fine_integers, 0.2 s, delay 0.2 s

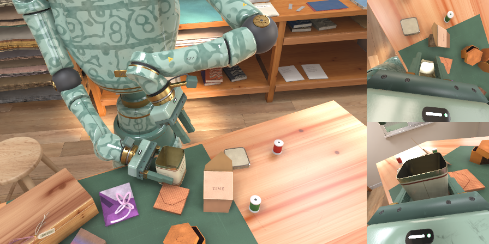R 431 141 39, 35 92 -17, 93 -36 -1, 76. L 421 188 166, 17 42 -89, 93 -36 1, 32. Camera 1002 176 727, -75 0 -67, 6 100 -6
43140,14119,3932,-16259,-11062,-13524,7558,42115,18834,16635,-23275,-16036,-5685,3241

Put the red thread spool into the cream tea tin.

43123,14110,3810,-16243,-11081,-13555,6555,39476,28042,16800,-22894,-15300,-6692,5194
